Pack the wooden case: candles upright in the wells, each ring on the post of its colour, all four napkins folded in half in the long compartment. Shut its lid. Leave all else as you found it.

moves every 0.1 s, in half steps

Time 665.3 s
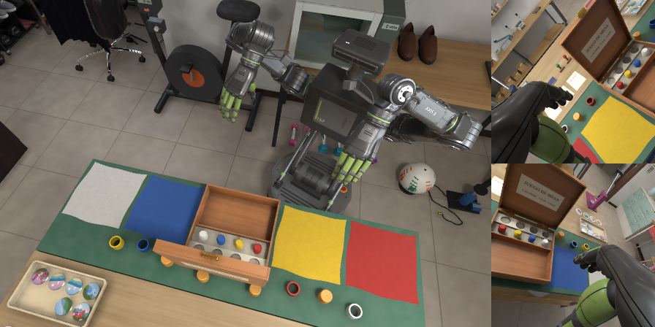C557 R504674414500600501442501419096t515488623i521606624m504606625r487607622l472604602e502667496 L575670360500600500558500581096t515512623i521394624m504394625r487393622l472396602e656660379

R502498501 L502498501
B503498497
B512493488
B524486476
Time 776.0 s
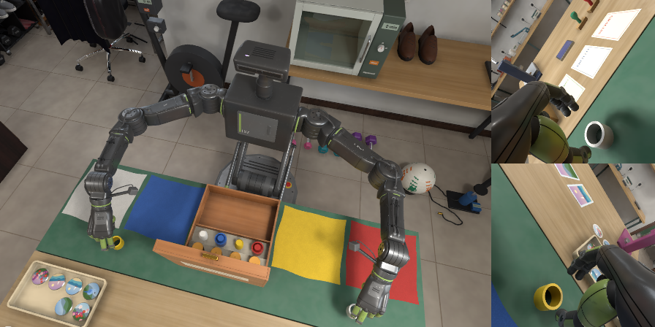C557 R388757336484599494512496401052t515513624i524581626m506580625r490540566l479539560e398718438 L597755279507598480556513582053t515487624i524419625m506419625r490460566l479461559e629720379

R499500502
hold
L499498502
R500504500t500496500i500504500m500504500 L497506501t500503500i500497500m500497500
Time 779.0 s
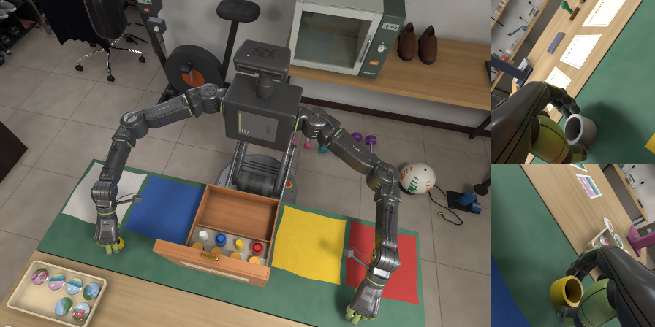C557 R388770336484599493512495401042t515518624i524575626m506575625r490540566l479539560e399723438 L596769278507598480556513582042t515482624i524426625m506425625r490460566l479461559e629725379

Rt500504500i500494500m500495500 Lt500496500i500505500m500505500
Rt500499500i500499500m500498500 Lt500501500i500505500m500500499
Rt501505499i499497499 Li500505500m500499500
Rt501512498i499495499m500497499r500500497l500500497 Lt500495499i500501499m500503499
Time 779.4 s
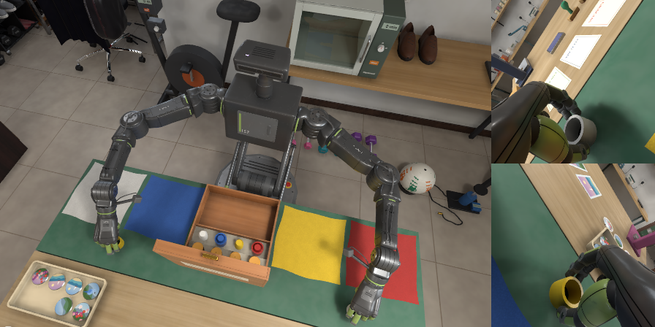C557 R388770336484599493512495401040t515517624i524572626m506572625r490540566l479539560e399723438 L596769278507598480556513582040t515483625i524430626m506426625r490460566l479461559e629725379

Rt501516497i499493498m500495498l501500497 Lt501488498i499502499m500506499r500500498l500500499
Rm500494498r500500497 Lt501486498i499503499m500507499r500500497l501500497
Rt501515497i499491498m500493498r500500497l501501498 Lt501489499m500506499
Rr500500497l500500498 Lr500500497l501499497
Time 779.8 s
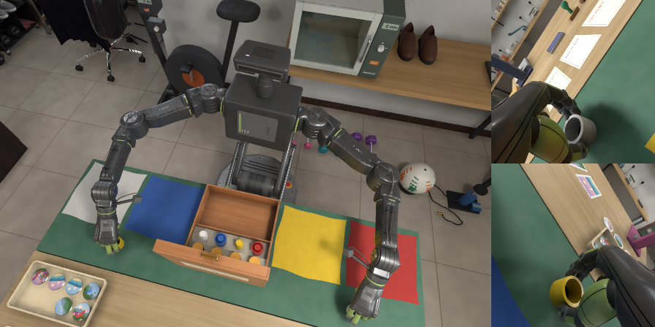C557 R388770336484599493512495401037t515520624i524572625m506572625r490540562l479539556e399723438 L596769278507598480556513582037t515480624i524430625m506427626r490460563l479461557e629725379

Rr500500497l500500498 Lt500489498i499505499r500500497
Rr500500497l500500498 Ll500500498
R501494503 L499496502m500507498r500500497l500500498
R501478505r500501498l500501498 L499490502t501488498l500500498
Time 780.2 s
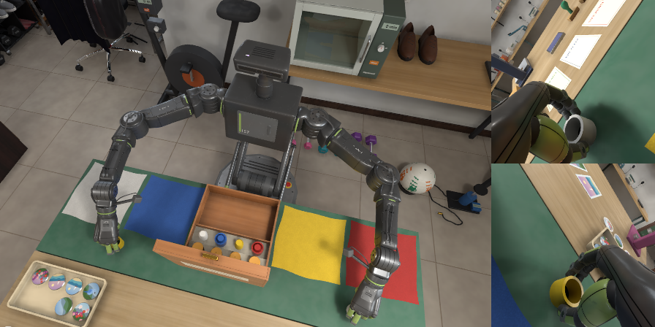C557 R388770336484599494512495401037t515520624i524572625m507572625r490540559l479540554e398723438 L596769278507598480556513582037t515480624i523430625m506427626r490460560l479460554e629724379

R502460508 L499482502r500499497l500499498
R512450512502498501500 L500474504l500499498
R526450511503496499500r499501499l500501499 L499470506t500487498i500506499
R553460509501494498500 L499470506501500498500r499499499l500499499
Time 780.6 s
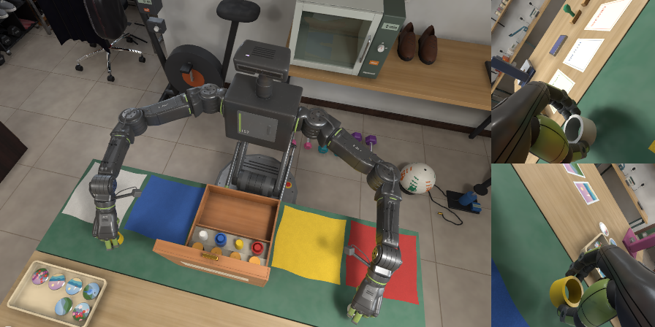C557 R391761337484599494513496401037t515520624i524572625m507572625r490541558l479541552e398719439 L596764279507598480556513582037t515480624i524430625m506428626r490459557l478459552e629723380

R576472509500490500500 L498468508l500499499
R588478509500488500500r500501499l500501499e499486506 L493470512
R588478509500488500500e501486498 L490474517t501486497m500508497r500499499
R591478508500486500500e503488495 L485478521
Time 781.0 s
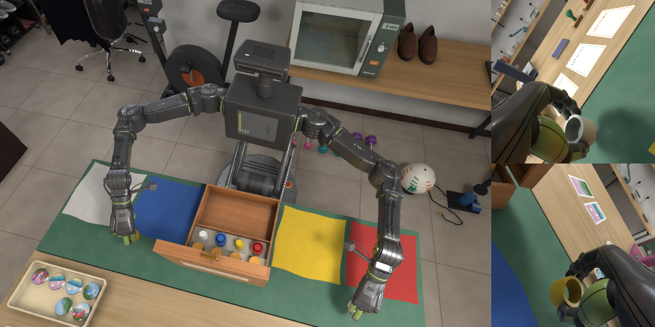C557 R408756339484599493521496402037t515520624i524572625m507572625r490542556l478542551e397717440 L595759281508598480556512582036t515480624i524430625m506428625r490458556l478458551e630721380

R591480508501486498500r500502499e505490491 L483482525500502500500r500499499
R588478509501488498500 L479484527t501485497e511490509
R590478510500488500500 L478486529500502500500
R591478508500488500500 L478484529500502500500
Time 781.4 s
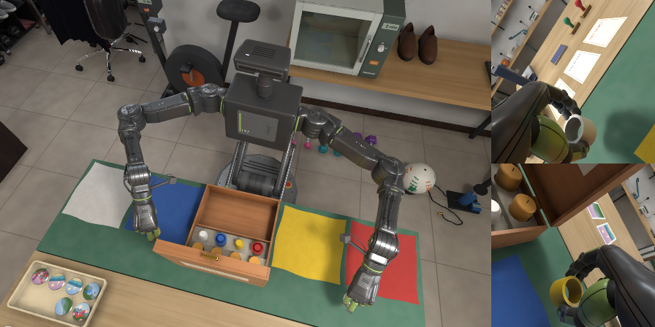C557 R428751341485599491530496405037t515520624i524572625m507572625r490543556l478542551e399713438 L590755286508598480557512581036t515480624i524430625m506428625r490457556l478458551e632719383

R588482509501488498500 L479490527
R590480506499486497500 L479486527502502501500
R590482503498486499500 L478486529
R590486498500486500500 L478484529500502500500
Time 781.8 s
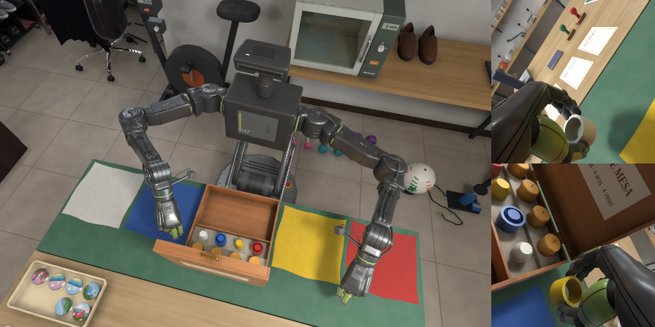C557 R448748342487599490540496408037t515520624i524572625m507572625r490543556l478542551e402712432 L586753292507598481558512581036t515480624i524430625m506428625r490457556l478458551e634719385

R590490491500486500500 L479486527500502500500
R590494487500486500500 L479486527500502500500
R588496486500486500500e539490451 L476486528500502500500
R589496488498484499500e543486452 L476484528500502500500
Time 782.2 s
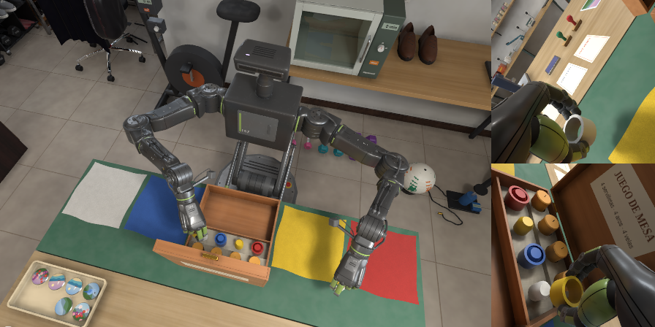C557 R467747339487599489549496413037t515520624i524572625m507572625r490543556l478542551e410710421 L581751297507598480559512580036t515480624i524430625m506428625r490457556l478458551e636719387

R589494488498484499500 L478484529500502500500e505492508
R587494487500486500500 L479484527500502500500
R584496488500486500500 L479486527500502500500
R576498490498488499500 L480490525
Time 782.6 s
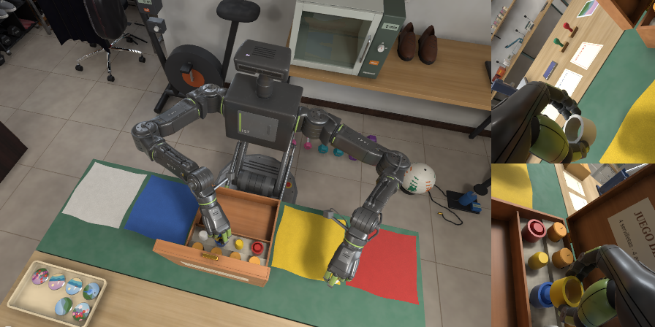C557 R487746336489599488558497419037t515520624i524571625m507572625r490543556l478542551e420708411 L577748303506598480560512579036t515480624i524430625m506428625r490457556l478458551e637718388

R568496492498490499500 L482488522500502500500
R554502493500492500500 L484488518
R540512492500494500500 L487490518500502500500
R526518492 L489492514
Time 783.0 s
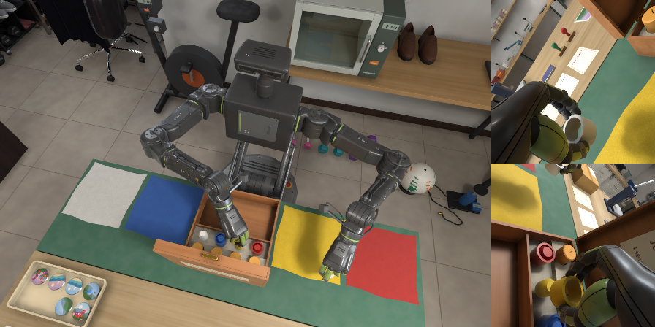C557 R499747334490599487563496423037t515520624i524571625m507572625r490543556l478542551e428709405 L574747306506598480561512578036t515480624i524430625m506428625r490457556l478458551e637717388

R518520494498498499500 L491494511
R508512498 L493494508
R502504501
hold
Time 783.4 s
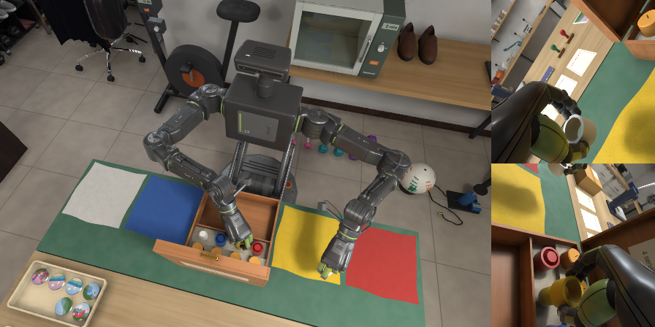C557 R502750333490599486564496423037t515520624i524571625m507572625r490543556l478542551e430711404 L573746308506598480561512578036t515480624i524430625m506428625r490457556l478458551e637717388

hold
R497502501
R497508498
R498510499
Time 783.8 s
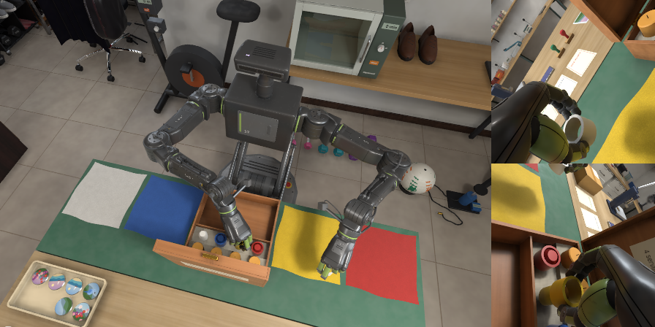C557 R501752332490599486564496423037t515520624i524571625m507572625r490543556l478542551e430711404 L573746308506598480561512578036t515480624i524430625m506428625r490457556l478458551e637717388

R499508502
R501510503
R499512502
R499514502
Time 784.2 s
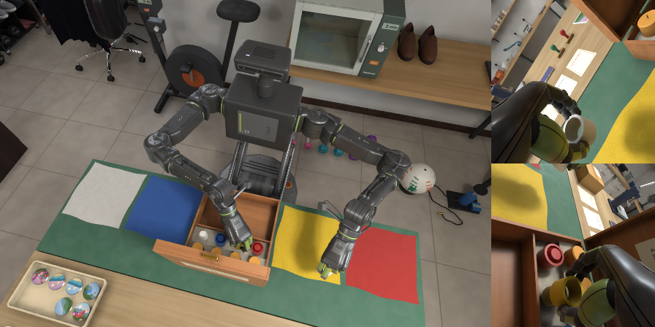C557 R502755332490599486564496423037t515520624i524571625m507572625r490543556l478542551e430713403 L573746308506598480561512578036t515480624i524430625m506428625r490457556l478458551e637717388

R498516503
R498516503
R499516502
R499516502
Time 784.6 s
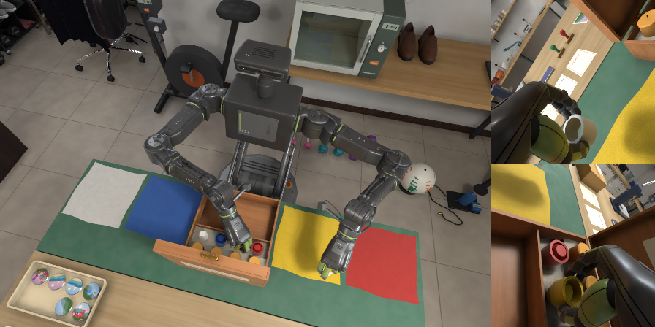C557 R502759332490599486564496423037t515520624i524571625m507572625r490543556l478542551e429715403 L573746308506598480561512578036t515480624i524430625m506428625r490457556l478458551e637717388

R501516503e500504500
Re504498498
R499500502
hold
hold
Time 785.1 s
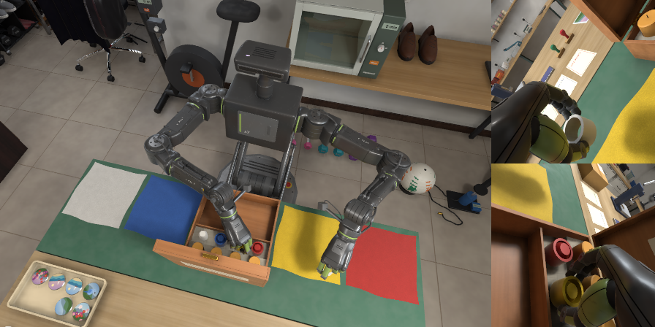C557 R502760332490599486564496423037t515520624i524571625m507572625r490543556l478542551e429715403 L573746308506598480561512578036t515480624i524430625m506428625r490457556l478458551e637717388

Rt501511498i499494499m499495498
Rt500504500i500498500m500498500
Rt500499500i500501500m500501500
Rt500497500i500503500m501503500
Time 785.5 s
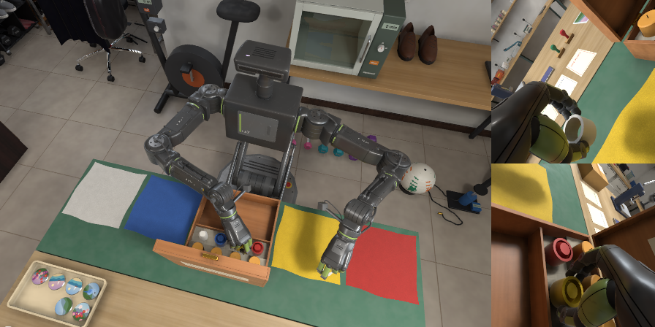C557 R502760332490599486564496423040t515518624i524573625m506573625r490543556l478542551e429715403 L573746308506598480561512578036t515480624i524430625m506428625r490457556l478458551e637717388

Rt500495500i500505500m500505500
Rt500494500i500508500m500507500r500498504l501498503
Rt500497500i500506500l501497504
Ri500503500r500498507l500499504
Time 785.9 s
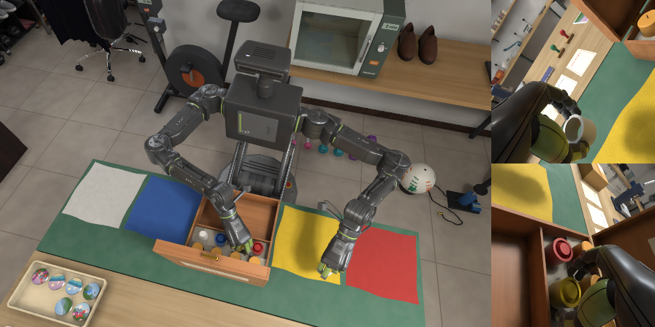C557 R502760332490599486564496423052t515513624i524580625m507580625r490541559l479540554e429715403 L573746308506598480561512578036t515480624i524430625m506428625r490457556l478458551e637717388

Rr500500504l500499502
Rr500500504l500500502
hold
Rr500500502l500500502
Rr500500502
R498494503l500500502
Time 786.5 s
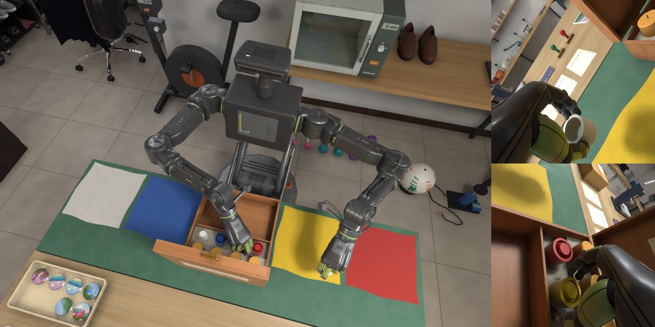C557 R502760332490599486564496423052t515513624i524580625m507580625r490541565l478540557e429715403 L573746308506598480561512578036t515480624i524430625m506428625r490457556l478458551e637717388

R498476503r500499501
R498456503500502500500
R491442506l501500501
R481440512501504498500
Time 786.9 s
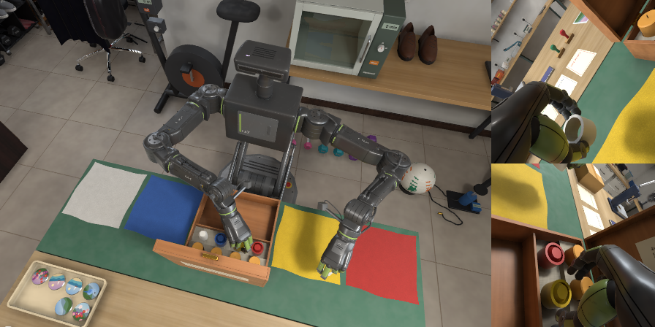C557 R501753333490599486563496423052t515513624i524580625m507580625r490540566l478540559e429712404 L573746308506598480561512578036t515480624i524430625m506428625r490457556l478458551e637717388

R453456528502512497500l501499501
R427476542503518495500e442484545 L495496504
R413490550503520495500 L479496511500502500500
R414492553505520496500 L461494518500504500500
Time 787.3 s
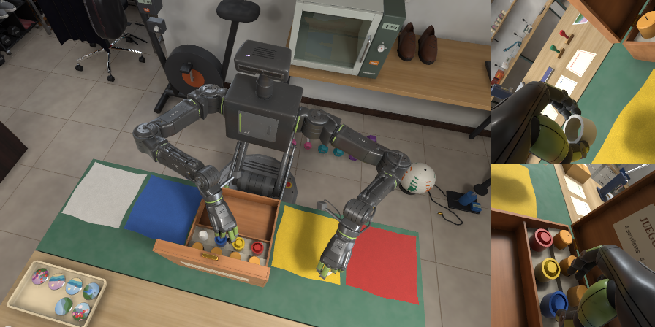C557 R488747340492599489554495416052t515513624i524580625m507580625r490540566l479539560e418709413 L571746308506598480561512578036t515480624i524430625m506428625r490457556l478458551e637717388

R415492551505522496500 L443494524498506499500
R415492551505522496500 L430494530498508499500
R413496550503520495500 L418494535501510498500e473488472
R413500548503518495500e451506573 L414492534500510500500
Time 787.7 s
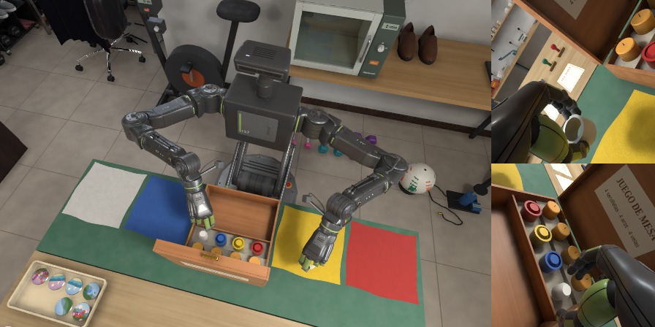C557 R469746351494600493540496408052t515513624i524580625m507580625r490540566l479539560e405710427 L557745314505598480566512574036t515480624i524430625m506428625r490457556l478458551e632716383

R410504544505516496500e459502571 L413490536500510500500
R412508540504514498500 L413492536500510500500
R412514540504512498500 L413496536500508500500
R410512541502512497500 L411496535500510500500
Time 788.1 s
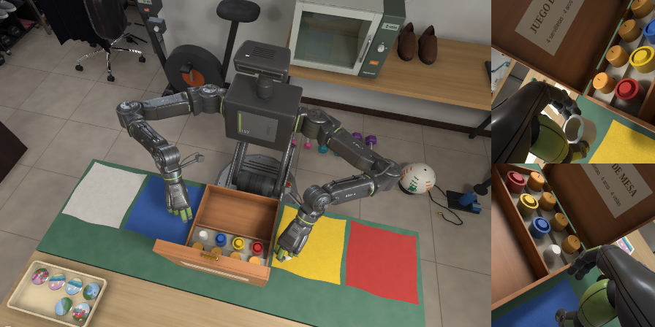C557 R450748360496600496530498405052t515513624i524580625m507580625r490540566l479539560e397712443 L538744321504598479571512569036t515480624i524430625m506428625r490457556l478458551e623713375

R408510540502514497500 L410496532500510500500
R410512541504514498500 L410496529500510500500
R412512540504514498500 L411498528499510502500
R413510539502514497500e491504569 L412498529499510502500
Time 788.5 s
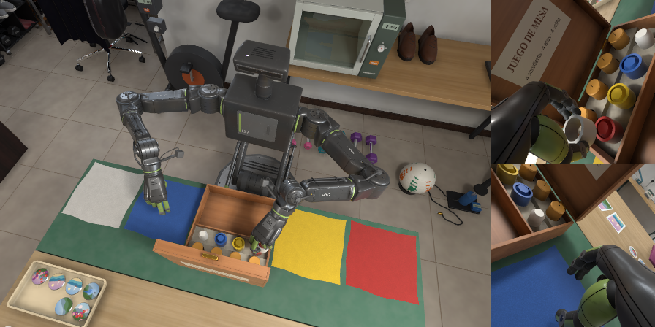C557 R430751368498600498520499402052t515513624i524580625m507580625r490540566l479539560e392716459 L518744328502598479576512564036t515480624i524430625m506428625r490457556l478458551e610712367

R419510537502512497500 L412498529500510500500
R425508534502510497500 L412498529500508500500
R436508529503510499500 L412498529500510500500
R445506525503510499500 L412498529499510502500
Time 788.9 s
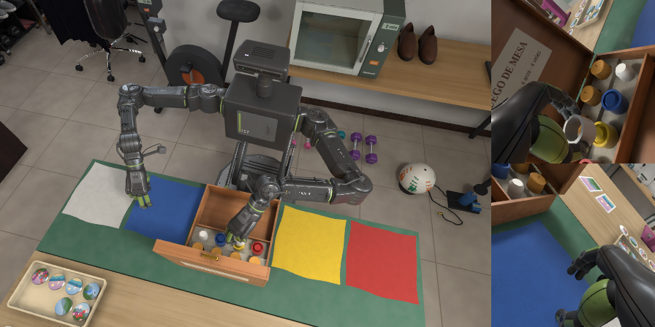C557 R414753375500600500511500401052t515513624i524580625m507580625r490540566l479539560e391717472 L498744334501598479580511558036t515480624i524430625m506428625r490457556l478458551e594711361

R459504522501508498500 L413498527499510502500e423490488
R469502516 L413498527499510502500e418488492
R483500508500502500500 L421496527500508500500e425490496
L429498525502508501500
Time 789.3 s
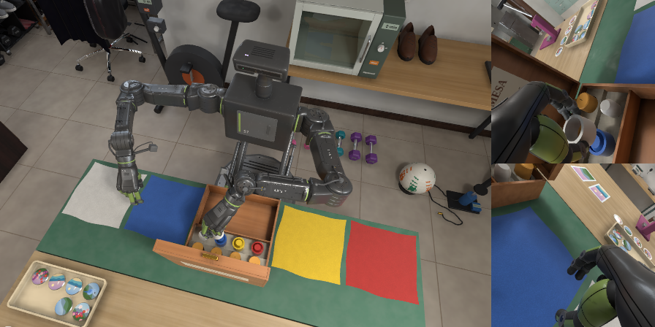C557 R406754379501600500507500400052t515513624i524580625m507580625r490540566l479539560e391718476 L479744339500598479584511553036t515480624i524430625m506428625r490457556l478458551e577709359

L443506517499506502500
L455512512499504502500
L468520506
L479522504
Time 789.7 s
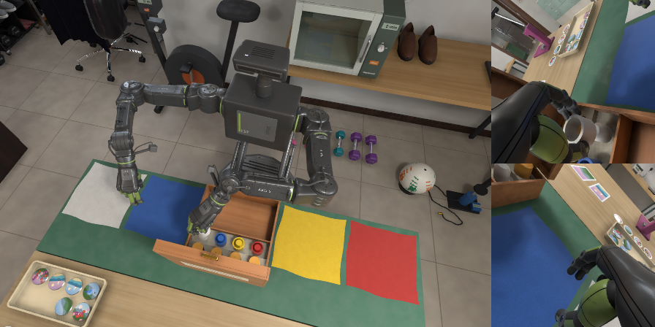C557 R406754378501600501507501400052t515513624i524580625m507580625r490540566l479539560e391718476 L468747342499598479586511550036t515480624i524430625m506428625r490457556l478458551e567711360

L492514502
hold
hold
hold
hold
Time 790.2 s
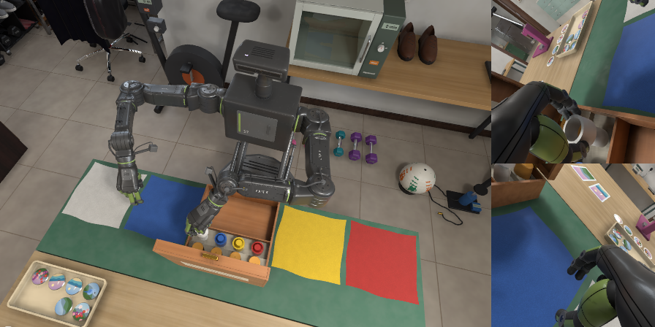C557 R406754378501600501507500400052t515513624i524580625m507580625r490540566l479539560e391718476 L467749342499598479586512550036t515480624i524430625m506428625r490457556l478458551e566712360

hold
R504498500 L504498500
hold
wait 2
L503504499502498501500
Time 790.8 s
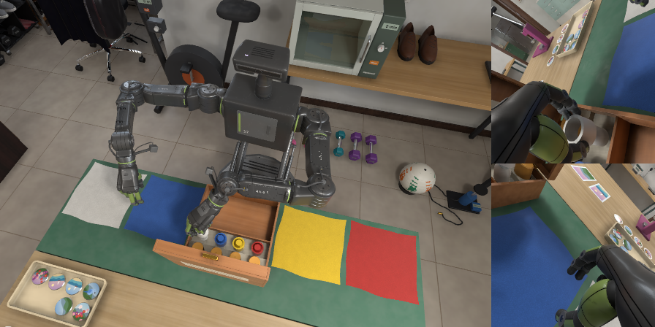C557 R407754378501600501507501400052t515513624i524580625m507580625r490540566l479539560e391718476 L467749342499598479586512550036t515480624i524430625m506428625r490457556l478458551e566712359

L502510497504498500500
L502512497
L500510500
L502510501
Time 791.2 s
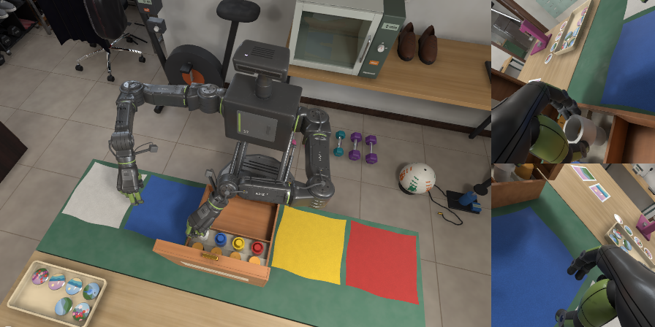C557 R407754378501600501507501400052t515513624i524580625m507580625r490540566l479539560e391718476 L467752341499598481585511551036t515480624i524430625m506428625r490457556l478458551e566714359

L502510501
L502512501
L502512501
L503512502
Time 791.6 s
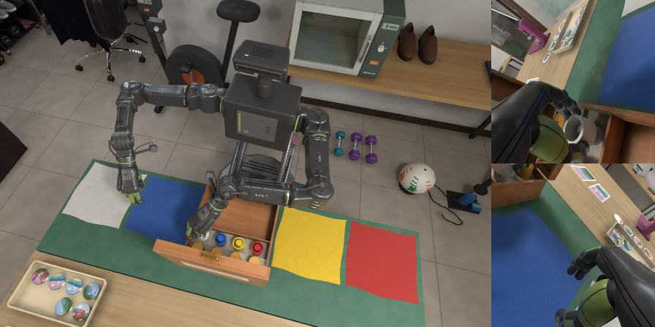C557 R407754378501600501507501400052t515513624i524580625m507580625r490540566l479539560e391718476 L467755341499598481585511551036t515480624i524430625m506428625r490457556l478458551e566715359

L503514502
L502514501
L502512501
L502506501
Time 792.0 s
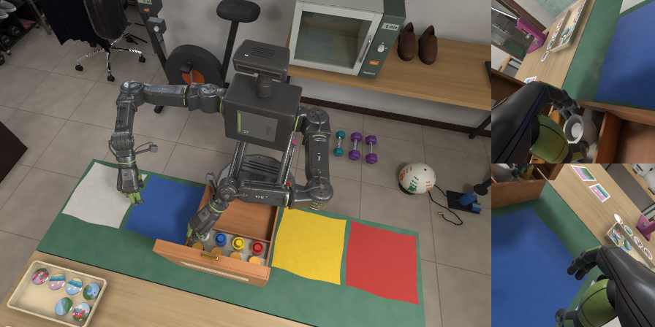C557 R407754378501600501507501400052t515513624i524580625m507580625r490540566l479539560e391718476 L467758341499598481585511551036t515480624i524430625m506428625r490457556l478458551e566717359

hold
hold
Lt500493499i500503499m500504499
Lt501500500i500501500m500501500
Lt500502500i500498500m500498500
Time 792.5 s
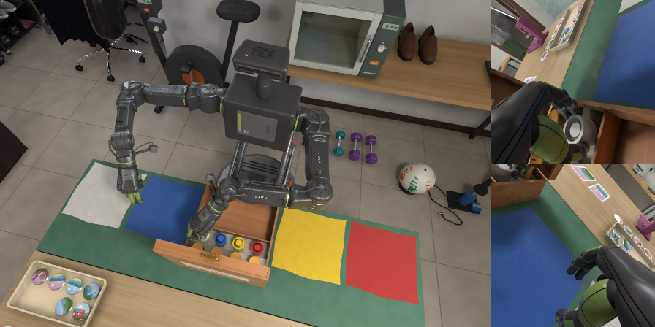C557 R407754378501600501507501400052t515513624i524580625m507580625r490540566l479539560e391718476 L467758341499598481585511551038t515481624i524430625m506428625r490457556l478458551e566717359

Lt500504500i500495500m500496500
Lt500504500i500495500m500495500
Lt500502500i500495500m500497500r500500501l500500501
Li500496500r500500503l500502504
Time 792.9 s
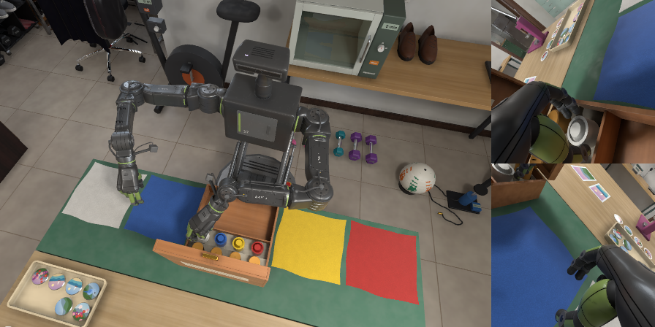C557 R407754378501600501507501400052t515513624i524580625m507580625r490540566l479539560e391718476 L467758341499598481585511551047t515485625i524425625m507423625r490457556l478458551e566717359

Lr500501504l500501503
Lt500499500r500502507l501502505
Li499500500r500501504l500500503
Lr500499503l500500503
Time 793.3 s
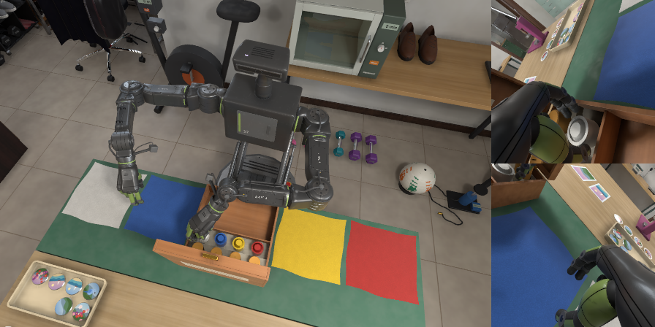C557 R407754378501600501507501400052t515513624i524580625m507580625r490540566l479539560e391718476 L467758341499598481585511551047t516485624i524422625m507423625r490459562l478460556e566717359

Lr500500502l500500502
Lr500500502
L503488502
L503468502r500501501l501500501e499474502
L501448505500498500500r500501501e493466503
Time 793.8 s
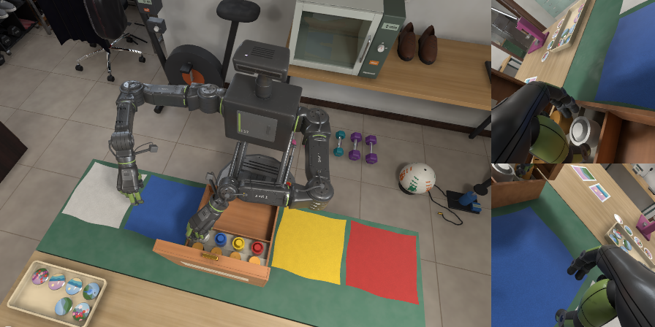C557 R407754378501600501507501400052t515513624i524580625m507580625r490540566l479539560e391718476 L467756342499598481585511551047t516484624i523423625m507423625r490459565l478460558e566715359

L497438510502496501500e488466504
L484450523503490502500r500500501l500501501
L467474539506482501500
L455496550509478501500
